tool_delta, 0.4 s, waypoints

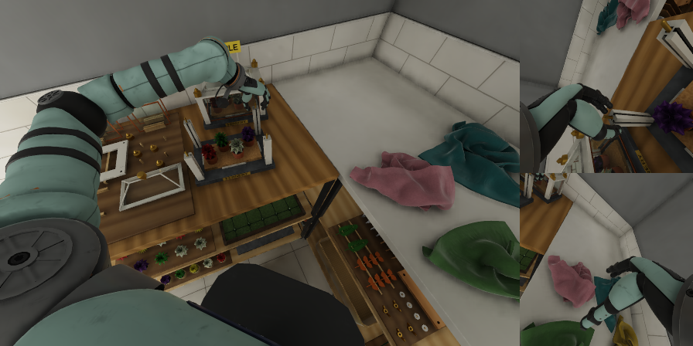R 400 206 145, 0 100 0, 14 0 99, 81, tips 13 -10 103, 18 89 104, 3 90 105. L -35 359 493, -7 95 29, -97 0 -24, 32, tips 13 -17 105, 20 -62 106, 5 -62 106. Base. Head 20 47. Camera 493, -5 83 55, 100 6 0

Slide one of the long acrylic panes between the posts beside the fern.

R500500500500500500500t500500500i500500500 L471533430497502490488t500494500i500506500m500506500 B500500500 E499500
